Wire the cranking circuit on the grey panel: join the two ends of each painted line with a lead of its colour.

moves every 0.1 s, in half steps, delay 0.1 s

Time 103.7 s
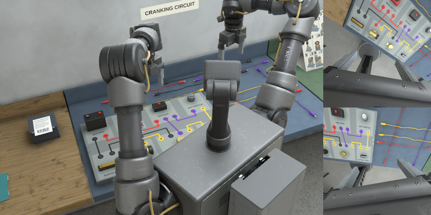C539 R558699573500600500575500566110e604626530 L475692514500600500575500566110e468617442

hold
R500496500 L500496500
R500488500e500490500 L500490500e500490500
R500478500e500478500 L500478500e500478500
R499466498e501464502 L499466498e498464501
R499456498e500456500 L499456498e500456500
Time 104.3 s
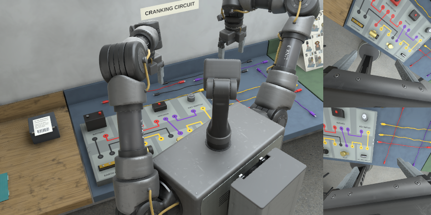C539 R558696573500600500575500566110e604624529 L475690515500600500575500566110e468616442

R499446498e498450497 L499446498e502452499
R500442500e497448495 L500444500e503452498
R500444500e498448497 L500444500e503452498
R502450499e499452498 L502450499e502452499
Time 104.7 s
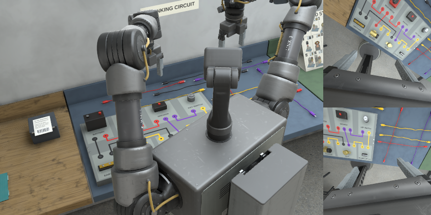C539 R558687573500600500575500566110e603615529 L475680515500600500575500566110e468607441

R500452500e500454500 L500452500e500452500
R500454500e501454502 L500456500e498452501
R499454498e501454502 L499454498e498452501
R499452498e500452500 L499452498e500452500
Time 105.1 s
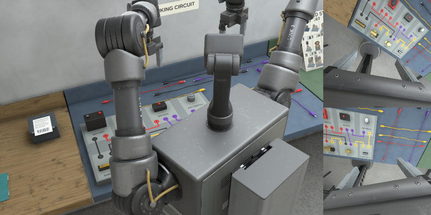C539 R558677573500600500575500566110e603606529 L475671515500600500575500566110e468598441

R499454498e500452500 L499452498e500452500
R500454500e500452500 L500454500e500452500
R500452500e500452500 L500452500e500452500
R500450500e500452500 L500452500e500452500
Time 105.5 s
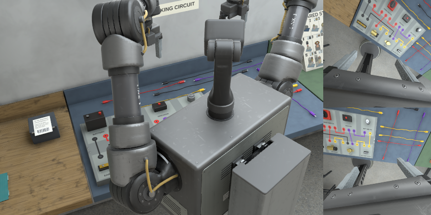C539 R558669573500600500575500566110e603597529 L475662514500600500575500566110e468589441

R500452500e500454500 L499452498e500454500
R500454500e500454500 L499454498e500454500
R499452498e500454500 L500452500e500454500
R499452498e500454500 L500454500e500454500
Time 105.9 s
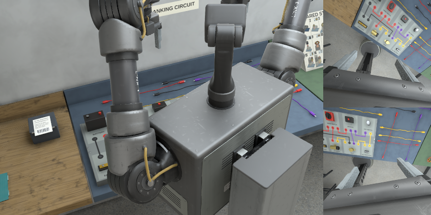C539 R558659573500600500575500566110e603588529 L475653514500600500575500566110e468580441

R499456498e501454502 L502456499e500454500
R502456499e501454502 L501456497e498454501
R502456499e503454501 L500456500e498454501
R500460500e504456502 L500460500e497454502
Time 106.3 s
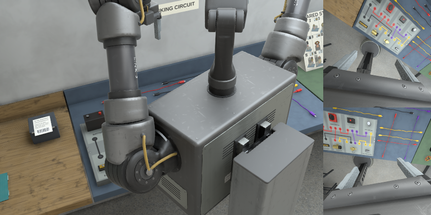C539 R558649573500600500575500566110e603577529 L475643514500600500575500566110e468568441

R500472500e503466505 L500472500e497462502
R500484500e503480505 L499484498e497476502
hold
hold
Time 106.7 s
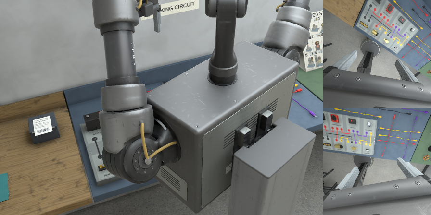C539 R558645573500600500575500566110e604572530 L475638514500600500575500566110e468563442

hold
hold
R499498498
hold
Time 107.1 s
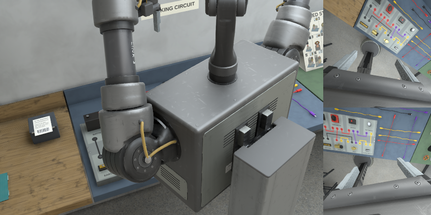C539 R558645573500600500575500566110e604572530 L475638514500600500575500566110e468563442

B501500503
B503500509
B505500517
B506500525
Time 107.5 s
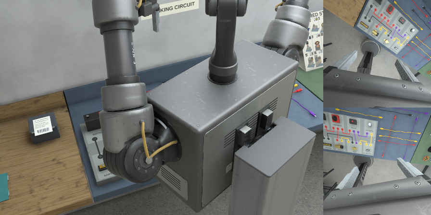C539 R556645574500600500574500567110e603572531 L473638514500600500574500567110e467563441

R493500500 B508500532
L494500499 B510500538
R494498499 B512500543
B514501550
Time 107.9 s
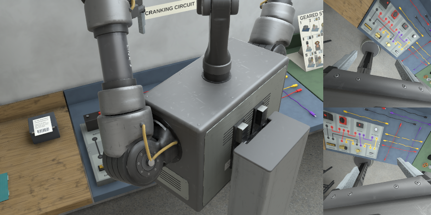C539 R538645578500600500567500574110e590572538 L462638510500600500568500574110e463563438

B516501557
B517501560
R494500499 B518501565
L498500497 B519501570
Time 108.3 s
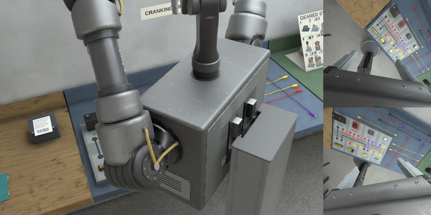C539 R506645581500600500554500584110e566572550 L442638502500600500555500584110e456563431

R498498497 B520502575
B522502579
L497498495 B523502581
B523502583
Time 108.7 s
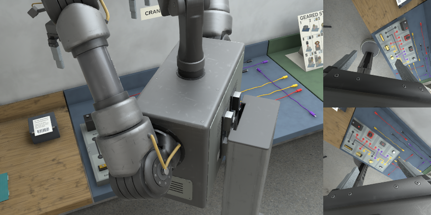C539 R459645576500600500532500595110e520572561 L417638483500600500532500595110e447563416

B523502586
L501500497 B524502588
B525502588
B525502589
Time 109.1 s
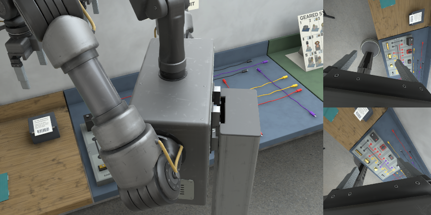C539 R414645559500600500507500600110e477572559 L396638458500600500507500600110e442563401

B524502588
B524502589
B524502588
B524502586
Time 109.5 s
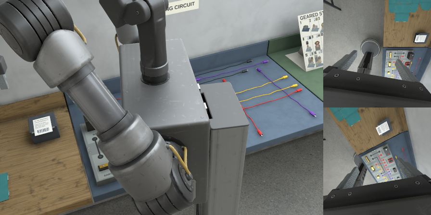C539 R374645530500600500482500598110e435572547 L383638429500600500482500598110e442563385

B523502581
B522502578
B521502576
B519502572
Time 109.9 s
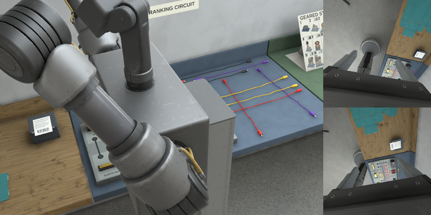C539 R346645497500600500460500592110e401572527 L377638400500600500460500592110e444563371

B518502568
B517502562
B516502556
B514501550
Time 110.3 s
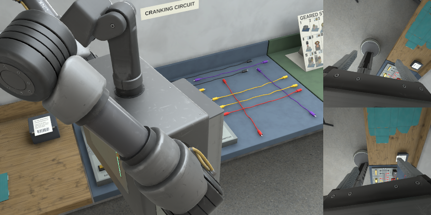C539 R331645469500600500445500584110e383572511 L377638379500600500445500584110e448563363

R502500503 B513501545
L501498504 B511501540
B509501533
B507501526
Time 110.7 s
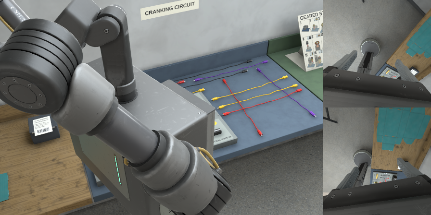C539 R322645447500600500435500576110e368572494 L379638363500600500435500576110e452563355

R502498503 L502500503 B505501519
B503501513
R502498506
L501498504 B496501499
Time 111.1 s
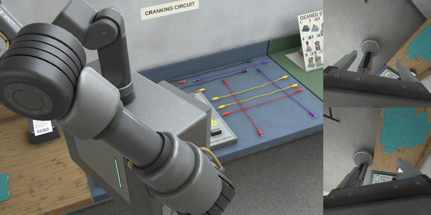C539 R320645438500600500431500573110e362572486 L381638357500600500432500573110e454563352

B488501492
B478501486
B470501482
B462501478
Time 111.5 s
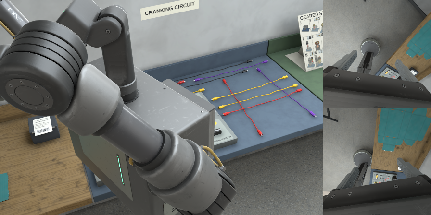C539 R324645448500600500435500576110e367572492 L382639364501600500435500576110e455563356

B454502472
R507498503 L507498503 B447502465
B442502462
B436502458
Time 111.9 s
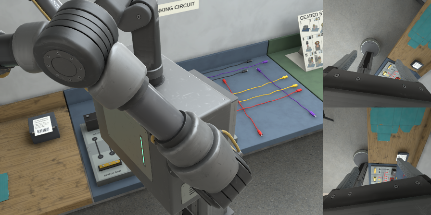C539 R343645476500600500442500582110e388572514 L393638387500600500443500582110e463563370

R504498502 B432503453
B430503450
L503498501 B426503447
B426503448
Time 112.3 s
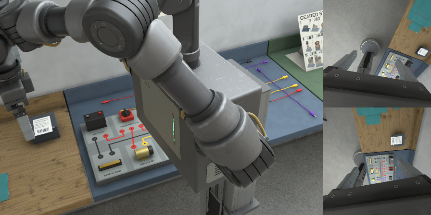C539 R380645518500600500457500590110e435572550 L414638422500600500457500590110e483563395

B427503447
B427503447
B430503449
B433503450
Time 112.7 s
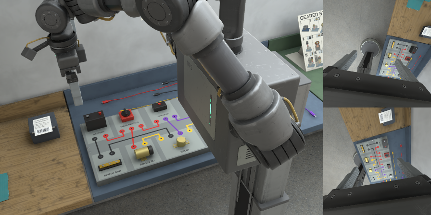C539 R416645547500600500469500595110e468572569 L436638447500600500469500595110e497563409

B438503454
B442502457
B449502463
B456501468
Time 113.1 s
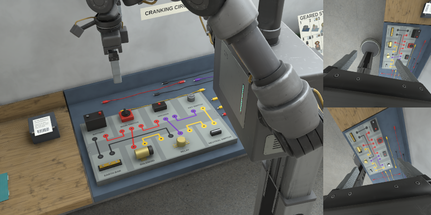C539 R457644573500600500484500599110e518572588 L463638471500600500484500599110e520563426

L495502493 B464501474
B472501480
B481500486
R492502496 B490500494
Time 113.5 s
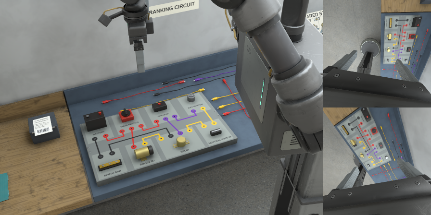C539 R476644581500600500490500599110e535572592 L475638479500600500490500599110e528563430

R489502495 L492502496
hold
hold
hold
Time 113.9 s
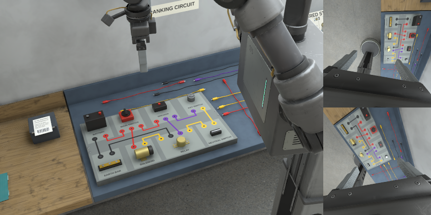C539 R476645581500600500490500599110e538572593 L475638479500600500490500600110e531563431

hold
hold
hold
hold
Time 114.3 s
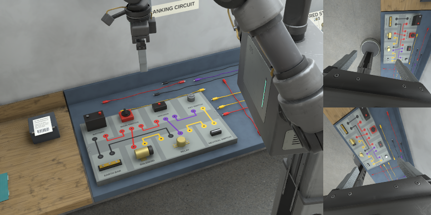C539 R477644581500600500490500600110e539572593 L476638480500600500490500600110e531563431

hold
hold
hold
R503520508498496501460e506506508
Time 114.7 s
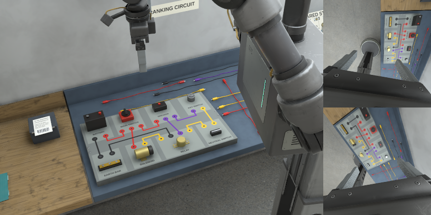C539 R476645581500600500490500600110e539572593 L475638479500600500490500600110e531563431

R504542517496490505460e512514521
R502574528491472508460
R500592534486456512460
R496604537481442515460
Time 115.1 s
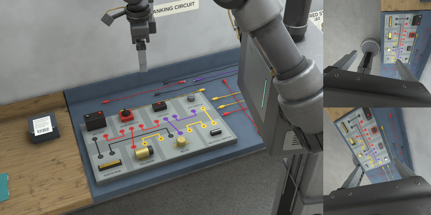C539 R477656585496600495474504597077e542579601 L476638479500600500490500600110e531563431

R495600535479440519460
R493594532480438524465
R494586526481438525500
R492580523483438529500
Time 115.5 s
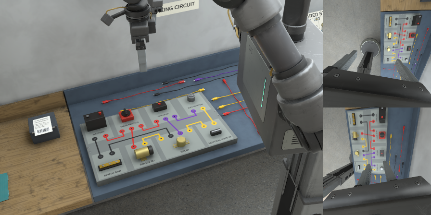C539 R476673591489597480442510581028e545592612 L476638480500600500490500600110e531563431

R490576521487438531500
R489574522490440534500
R490574524492442537500
R491576526496442539500e523572526
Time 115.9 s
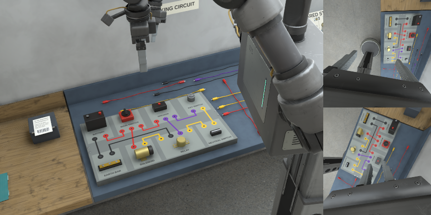C539 R474688596480592465413501550028e549609621 L476638479500600500490500600110e531563431

R492574523500442542500e517556517
R493572522505444545500
R493570522509446548500
R494570523514446549500
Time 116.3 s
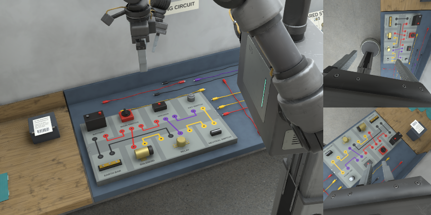C539 R472704601469584455405471511028e554623626 L476638480500600500490500600110e531563431

R497572527520446550500
R498570528524448549500
R502570530530450550500
R506570533534450549500
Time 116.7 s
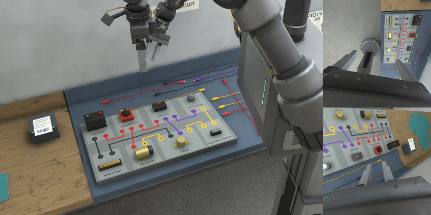C539 R471716605461579454418447478028e554626626 L476638480500600500490500600110e531563431

R508570533538450551500
R511570534543450551500
R515572536547452550500
R516570537550452548500
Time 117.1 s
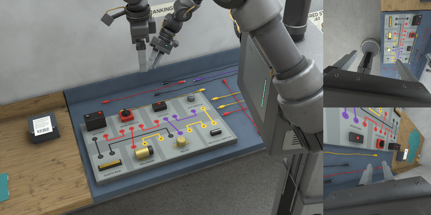C539 R473731613448575459457436436028e554632627 L476638479500600500490500600110e531563431

R519574538554452546500
R518574541555452544500
R521578541557454543500
R525584543558454542500
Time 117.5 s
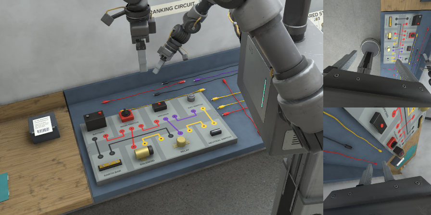C539 R477743619439572466494454412028e554639627 L476638480500600500490500600110e531563431

R525590543556456539500
R524596542551460535500
R518596536542466529500
R509582523527480518500
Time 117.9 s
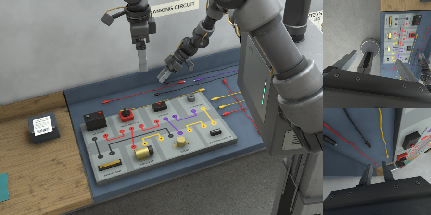C539 R482763628430565473531493405028e555662625 L476638480500600500490500600110e531563431

R501564512513492508500
R498538504
R497520499501500502500
hold
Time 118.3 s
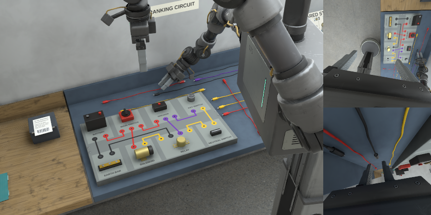C539 R482772630428564473535500406028e555672622 L476638480500600500490500600110e531563431

hold
hold
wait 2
R492508496
R484516491
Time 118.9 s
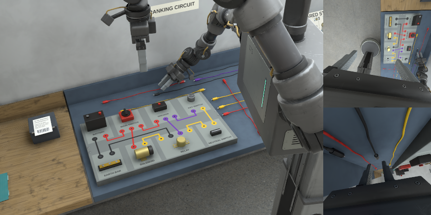C539 R481772630428564473535500406028e555674622 L476638480500600500490500600110e531563431

R478526489
R476528490
R479526490499500498500
R483522493
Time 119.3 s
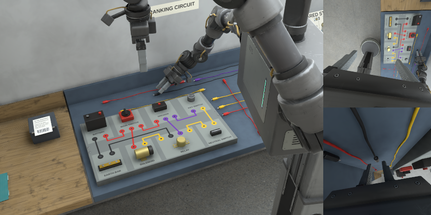C539 R478776628428564473535500406028e553678619 L476638479500600500490500600110e531563431

R492514496
R498506497
hold
hold
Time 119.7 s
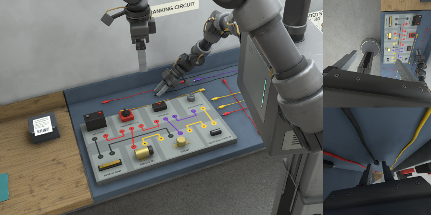C539 R476780627428564473535499406028e552682618 L476638479500600500490500600110e531563431

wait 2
R500502500
R500504500503500501500
R500506500
R500508500
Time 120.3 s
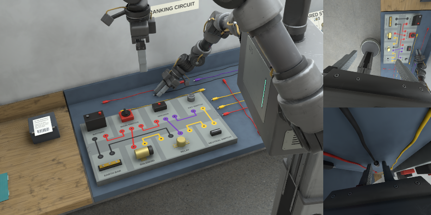C539 R476780627428564474535500406028e552682617 L476638480500600500490500600110e531563431

R500508500
R500500500
hold
hold
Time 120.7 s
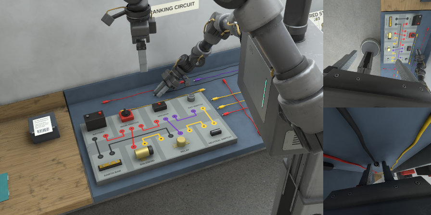C539 R476781627428564474535500406028e551683617 L476638479500600500490500600110e531563431

hold
hold
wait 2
R500498500
R499498498500502500472
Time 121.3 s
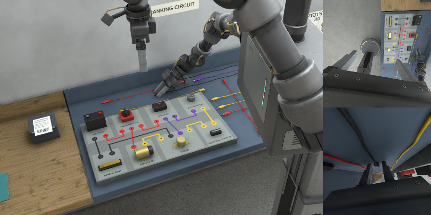C539 R476781628428564474535500406028e551683617 L476638479500600500490500600110e531563431

hold
hold
hold
hold
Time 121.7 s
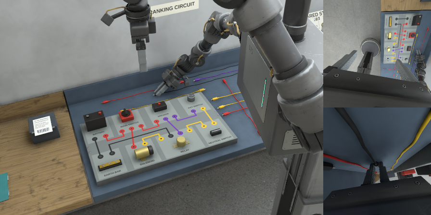C539 R475781627428564474534500406013e552682617 L476638480500600500490500600110e531563431

hold
R502478496
R506456488497500499500
R518426466489504498500
R527410437475510495500
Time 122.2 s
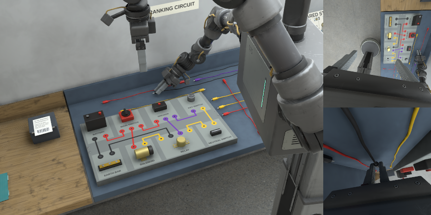C539 R476776626428564474533499406013e552678619 L476638480500600500490500600110e531563431

R535406410461516493500
R537414392450516491500
R538430383442516489500
R535440386436514488500
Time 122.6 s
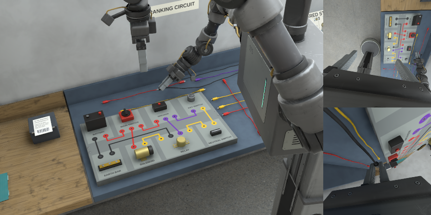C539 R483759609428560466523474406013e555659626 L476638479500600500490500600110e531563431

R535450386432514486500
R532454388431512485500
R532460388431510482500
R529462387432508479500
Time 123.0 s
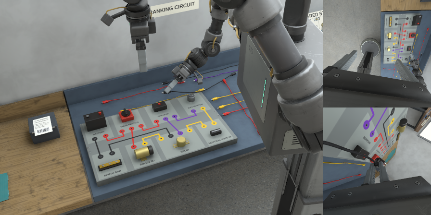C539 R490748585430546446509430429013e556655627 L476638480500600500490500600110e531563431

R528464386435506472500
R523466386437506468500
R521468386439508464500
R516472387444508461500
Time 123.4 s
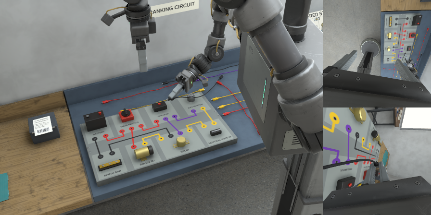C539 R494743566434535434492409459013e557657626 L476638479500600500490500600110e531563431

R510472384449508458500
R500474381454510454500
R485478384459512451500
R466482387464514447500
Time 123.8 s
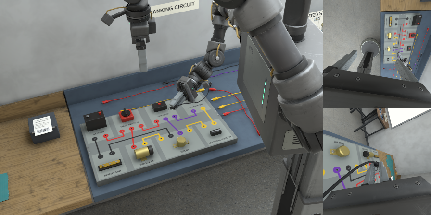C539 R495738544438530427464407493013e557663625 L476638480500600500490500600110e531563431

R441492405471516444500
R420502419476520444500e453554474
R401510442482524442500
R393518458485528443500
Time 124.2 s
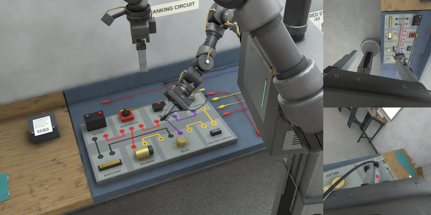C539 R481737525442539428431430518013e549676620 L476638479500600500490500600110e531563431

R387522474490532444500
R384524480493536444500
R382524487496538445500
R381528490497540446500
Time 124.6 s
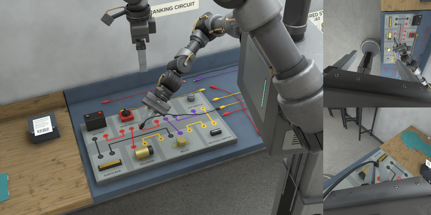C539 R462741521444553437418456536013e538682614 L476638480500600500490500600110e531563431

R378530489497542451500
R376532489498542455500
R372532487499540460500
R373538486497540463500
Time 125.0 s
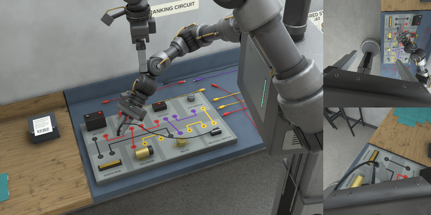C539 R438747519448569450421483559013e519688601 L476638480500600500490500600110e531563431

R400560482494534470500e421518407
R433582481494528480500
R468584488495518489500
R489568495
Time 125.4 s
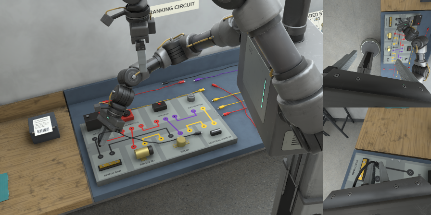C539 R420759515452576457433500575013e503692583 L475638479500600500490500600110e531563431

R502542503
R506522501
R501508502
hold
